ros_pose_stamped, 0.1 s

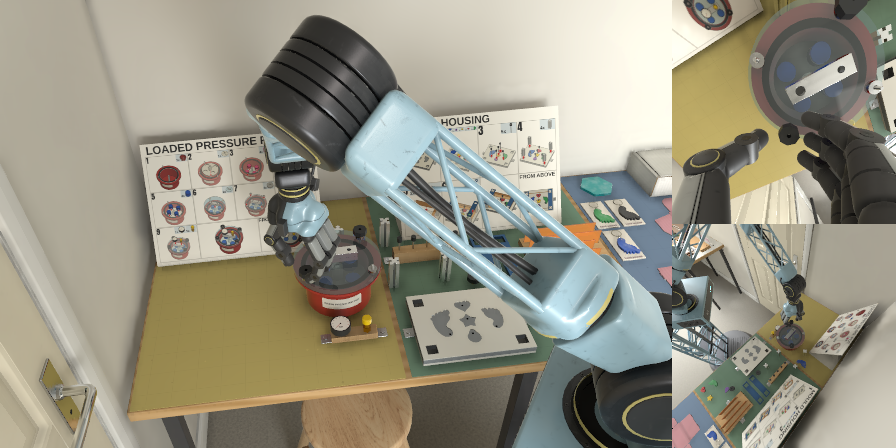R 691 -146 158, 0 0 -100, -99 -15 0, 47, tips 0 -33 176, 30 31 178, 0 37 178, -30 31 178. Camera 137 536 974, 43 -64 -64, -85 -53 -4
pose: {position: {x: 0.6907, y: -0.1462, z: 0.1578}, orientation: {x: 0.758, y: -0.653, z: -0.001, w: 0.002}}
gripper: {position: 0.0467}
thumb: {thumb_x: 0.0000, thumb_y: -0.0331, thumb_z: 0.1756}
index: {index_x: 0.0303, index_y: 0.0307, index_z: 0.1778}
middle: {middle_x: 0.0000, middle_y: 0.0369, middle_z: 0.1778}
ring: {ring_x: -0.0303, ring_y: 0.0308, ring_z: 0.1779}

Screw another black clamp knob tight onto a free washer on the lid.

pose: {position: {x: 0.6670, y: -0.1632, z: 0.1854}, orientation: {x: 0.820, y: -0.572, z: -0.001, w: 0.002}}
gripper: {position: 0.0436}
thumb: {thumb_x: 0.0000, thumb_y: -0.0334, thumb_z: 0.1757}
middle: {middle_x: 0.0000, middle_y: 0.0342, middle_z: 0.1777}
ring: {ring_x: -0.0303, ring_y: 0.0308, ring_z: 0.1782}
